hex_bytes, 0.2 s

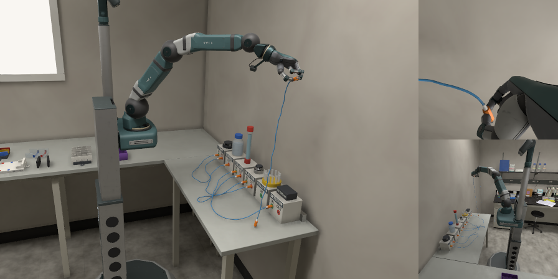R 341 195 1251, 34 65 -68, 94 -17 31, 2, tips 17 34 106, 19 57 108, 6 45 62. Camera 897, 1 34 94, 100 -4 0

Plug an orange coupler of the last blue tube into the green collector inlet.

800800800800800800FFF800800800800800800800800800
